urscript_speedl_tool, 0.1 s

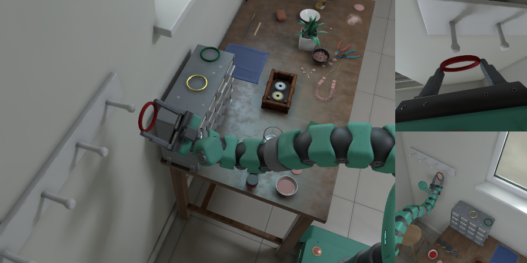R -131 720 509, -78 -62 8, -35 33 -88, 78. Camera 2069, -2 84 54, 100 2 0

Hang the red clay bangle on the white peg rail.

speedl(in_tool([-0.002, 0.008, 0.000, 0.00, 0.00, 0.00]), a=5)
rq_move(81)
